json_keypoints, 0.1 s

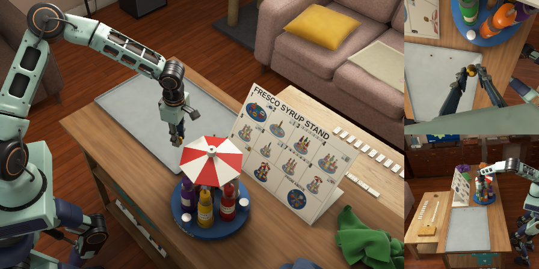R 512 140 161, 1 1 -100, -62 -78 -1, 27. Base. Camera 376 -715 1184, 16 63 -76, 97 -26 -1
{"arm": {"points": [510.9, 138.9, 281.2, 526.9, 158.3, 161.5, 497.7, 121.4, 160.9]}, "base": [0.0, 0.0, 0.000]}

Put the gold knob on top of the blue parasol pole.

{"arm": {"points": [515.8, 129.7, 334.6, 522.2, 138.6, 214.6, 509.4, 121.3, 214.6]}}
